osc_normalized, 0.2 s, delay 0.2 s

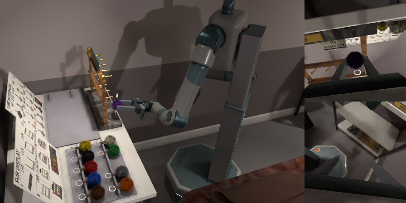R 260 -65 741, 24 55 -80, 96 -22 14, 128. L 531 396 898, 65 72 26, -74 67 0, 55. Base. Camera -236 1556 1828, 35 -76 -54, -90 -44 5

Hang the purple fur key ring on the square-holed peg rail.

[0.000, 0.000, 0.000, 0.000, 0.000, 0.000, -1.00, 0.076, 0.093, -0.011, 0.000, 0.000, 0.000, 0.30, 0.000, 0.000, 0.000]
